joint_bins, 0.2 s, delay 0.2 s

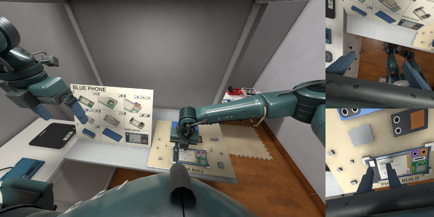R joints 91 20 -114 108 -96 67 -91, 373 -44 56, 0 0 -100, 0 -100 0, 30. L joints 102 83 -73 131 -69 110 -127, 290 324 306, 1 -1 -100, 0 -100 1, 110. Torso joints 469. Base. Camera 112 11 543, 73 9 -68, 13 -99 0

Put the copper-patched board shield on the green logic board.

127 140 127 116 132 127 102 183 128 128 128 128 128 128 128 255 128 128 128 128
